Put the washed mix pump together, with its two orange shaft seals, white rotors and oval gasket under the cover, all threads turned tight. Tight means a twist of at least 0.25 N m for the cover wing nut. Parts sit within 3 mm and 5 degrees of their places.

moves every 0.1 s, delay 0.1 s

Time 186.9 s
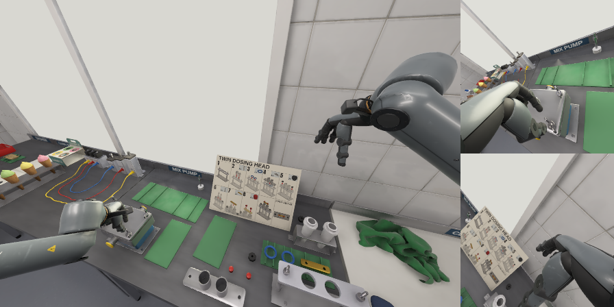C534 R573560345500600500503499600096t517487622i529606623m506607625r482607621e623562263 L402634332501600500553499415011t516473624i525434625m506456575r487460566e376538242

L500505498500467501500
L500505498500467500500e499525522
L500506499500467500500e501524524
L500506500499467501500
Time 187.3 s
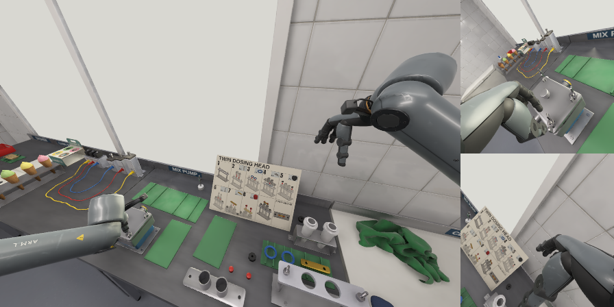C534 R573560345501600500503499600096t517487622i529606623m506607625r482607621e623562263 L402635331501600501587499450011t516473624i525434625m506456575r487460566e375548249

L500506499499468501500
L500505499500468500500
L500506499500469500500
L500505499500471500500
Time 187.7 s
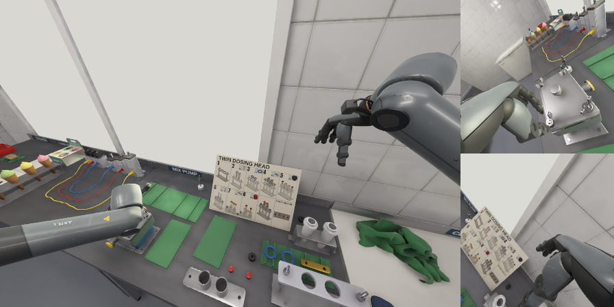C534 R573560345500600500503500600096t517487622i529606623m506607625r482607621e623562263 L401638331501600501600499496011t516473624i525434625m506456575r487460566e376557259

L500505500499477500500
L500505500499484500500
L500503500500492501500
hold
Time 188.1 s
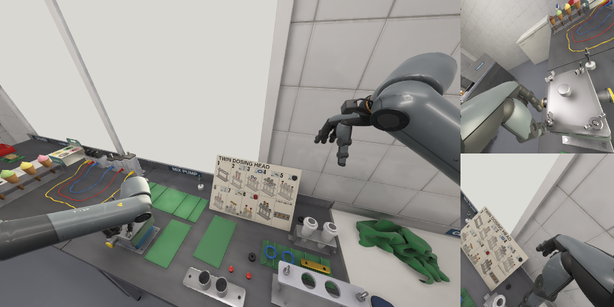C534 R573560345500600500503500600096t517487622i529606623m506607625r482607621e623562263 L401640331500600500596500527011t516473624i525434625m506456575r487460566e379564265

hold
L500501499500502500500t501497500i500502500
L500502499500503500500t501496499i500503499
L500503500500507500500t501488497i499511497m500500498r500500498
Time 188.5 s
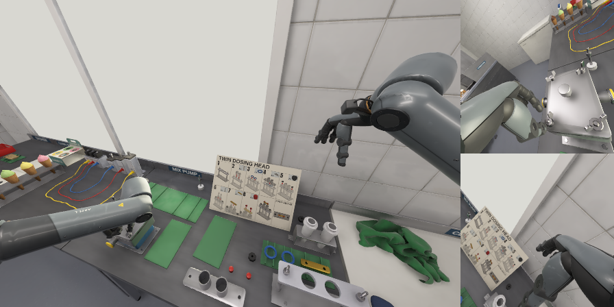C534 R573560345500600500503499600096t517487622i529606623m506607625r482607621e623562263 L401640331500600500597500526009t517471624i525435625m506456575r487460566e379564265

L499503500499510500500t500499500i500501500m500501500r500500501
L500502499499510500500t500493498i499506498m500500499r500500499
L500502499500508500500t499505502i500496502m500500501r500500501
L500505500500505499500t500498500i500502500
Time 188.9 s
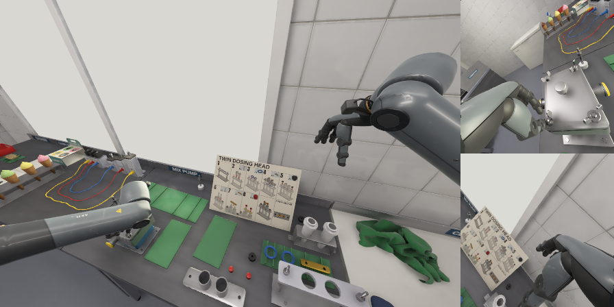C534 R573560345500600500503500600096t517487622i529606623m506607625r482607621e623562263 L401641331500600499599500513000t517464622i525442623m506456574r487460566e378564264

L500507500500503500500t500505501i500496501
L500511500i500498501
L499512500500503500500
L499508500500514499500
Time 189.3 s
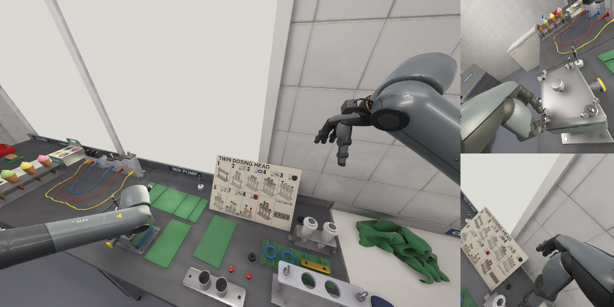C534 R573560345500600500503500600096t517487622i529606623m506607625r482607621e623562263 L401646331500600499600500508006t517469623i525438625m506456575r487460566e378565263

L499503500500527499500e494485486
L498500499500534500500t499501501
L499500499501536500500
L499500500500536500500
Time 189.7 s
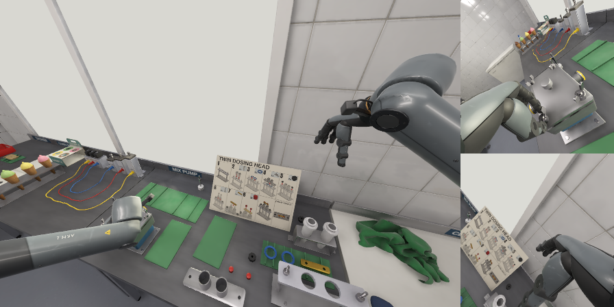C534 R573561345500600500503500600096t517487622i529606623m506607625r482607621e623562263 L401647331500600499595500469008t517471624i525437625m506456575r487460566e376561258

L499500500500535499500t499499499i500501499
L499500501500535499500t499498499
L499500501500535499500
L499499500500535499500
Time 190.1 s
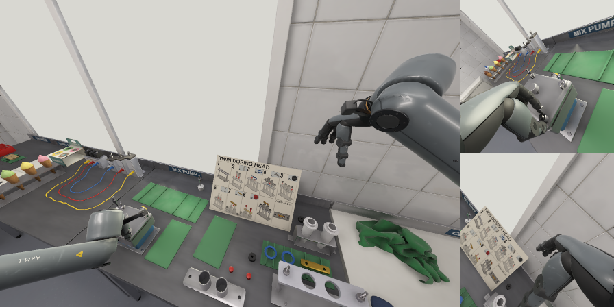C534 R573561345500600500503500600096t517487622i529606623m506607625r482607621e623562263 L401647331500600499567500426008t517471624i525437625m506456575r487460566e375551249

L499499501500535499500
L499500501500535499500t500496499i500503499
L500500501500535499500t500492498i499507498m500500498r500500498
L500499501500535499500t500490497i499510497m500500497r500500497
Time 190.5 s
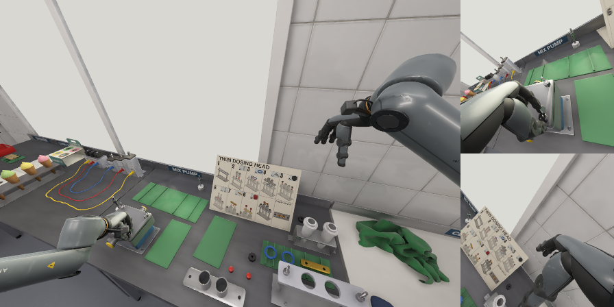C534 R573561345500600500503500600096t517487622i529606623m506607625r482607621e623562263 L400647332499600499514499401006t517469623i525437625m506456574r487460566e375543243

L500499501500533499500i499511497m500500497
L500499501500526499500m500500497r500500497
L499500501500517499500t501496499i500508497m500500497r500500497
L499499501500513500500t501497500i500506498m500500497r500500497
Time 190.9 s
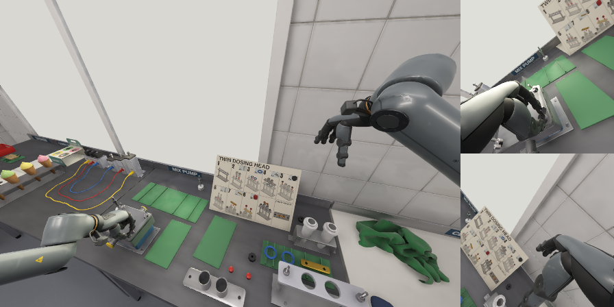C534 R573561345500600500503500600096t517487622i529606623m506607625r482607621e623562263 L401647332500600499478499402002t517465622i525439624m506456571r487460563e375542242

L499499500500512500500t501498500i500504499m500500497r500500497
L499500500500512500500t500498500i500503499m500500497
L499500500500512501500t499500500i500501500r500499499
L499501500500513501500t499501500m500500499
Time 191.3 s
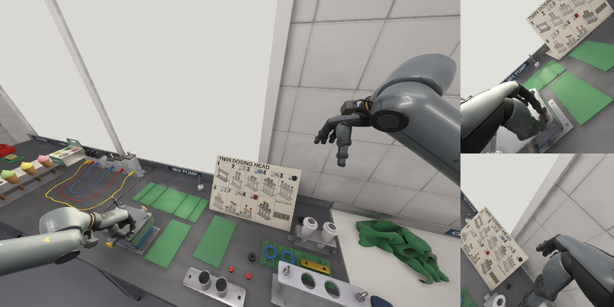C534 R573561345500600501503499600096t517487622i529606623m506607625r482607621e623562263 L400647332500600500459500409003t518467623i525439624m506456566r487459559e376541244

L499501500500513500500i500501500m500500502r500499502
L500501500499513500500t498501500i500500499m500500503r500500503
L500501500499514500500t498501500i500500499m500500504
L501501499500515500500m500500503r500501503
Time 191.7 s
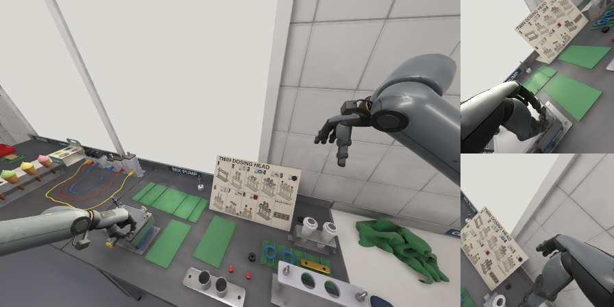C534 R573561345500600501503499600096t517487622i529606623m506607625r482607621e623562263 L400647333499600500445499417005t518468623i525438624m506456569r487459561e376541246

L501500499500522500500t499498499i500504499
L501500500499530500500t500495499i500506499m500500499r500500499e501509517
L502500500499535499500t501494499m500500497r500500497
L502500500500535499500t501494499i500507499
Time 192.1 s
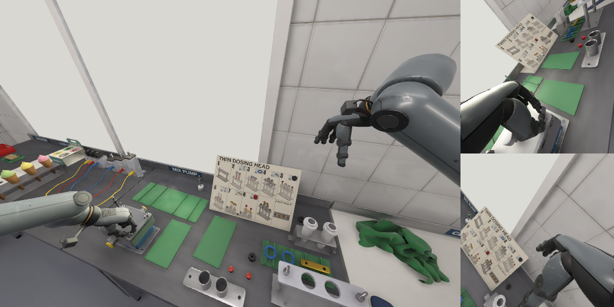C534 R573561345500600501503499600096t517487622i529606623m506607625r482607621e623562263 L401647333499600500419499442003t517467623i525439624m506456570r487459562e376544250

L501500499500535500500t501496499i500503499m500500497r500500497
L501500499499535500500t500498499i500502499r500499498
L502500499499536500500t500499500i500501500
L502500499499536500500m500500501r500499501e508512524
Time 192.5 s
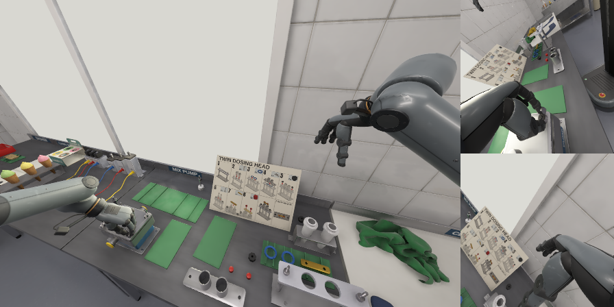C534 R573560345501600501503499600096t517487622i529606623m506607625r482607621e623562263 L401647333500600500400500490002t517466623i525439624m506456567r487459559e377550258

L501500499500535500500t500499500
L501500499500535500500
L501500499499534500500t500499500i500501500m500500501r500501501
L501500499499533500500t499500500i500499500m500500502r500501502
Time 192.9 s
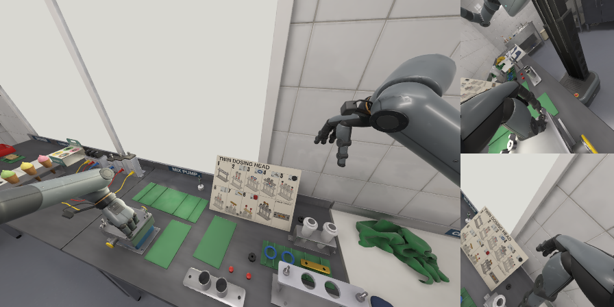C534 R573561345500600500503499600096t517487622i529606623m506607625r482607621e623563263 L402647333500600501409500542004t517468623i525439625m506456568r487458560e380556268

L501500499500522500500m500500502
Lt499500500m500500503r500500502
Lr500500502
Lt499500500m500500502r500500502
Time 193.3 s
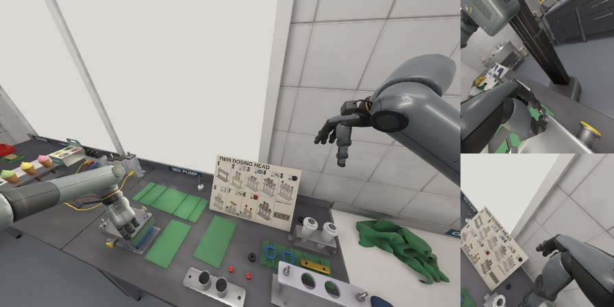C534 R573561345500600500503500600096t517487622i529606623m506607625r482607621e623563263 L402647332500600501423500564005t517469624i525438625m506456571r487459562e382559273

L500501500500498500500
L500501500499487501500m500500499r500500499
L500500500499474501500t501500500i500499500m500500499
L499497500500467500500t500501500i500498500
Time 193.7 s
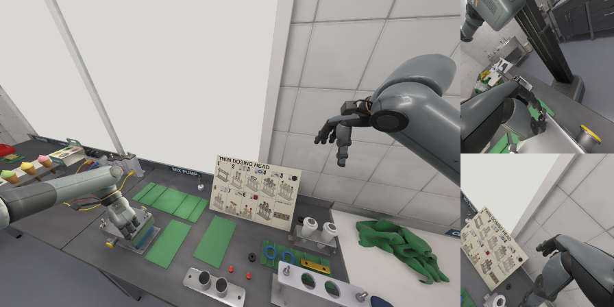C534 R573561345500600500503500600096t517487622i529606623m506607625r482607621e623563263 L402647332499600500412500548006t516469624i525438625m506456571r487459563e381558270

L498493500500465500500t500502500i500497500e491484478
L498489500500467500500t500504500i500497500e492481477
L499486500501471500500i500499500m500500502r500500502e493481478
L500486500501478500500m500500503r500500503
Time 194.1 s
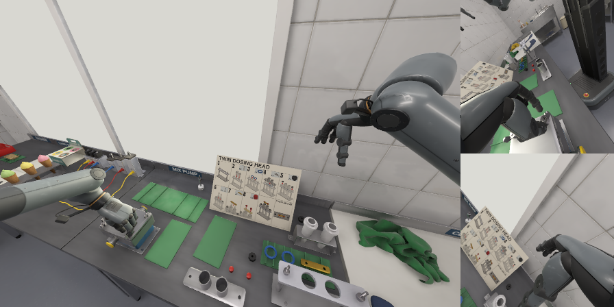C534 R573560345501600500503500600096t517487622i529606623m506607625r482607621e623562263 L402642333499600499400499502011t517472624i525435625m506456571r487459563e378550261

L500487501500484500500m500500503
L499490501500481500500m500500502r500500502
L499491500500474500500
L499492499500470500500i500499500
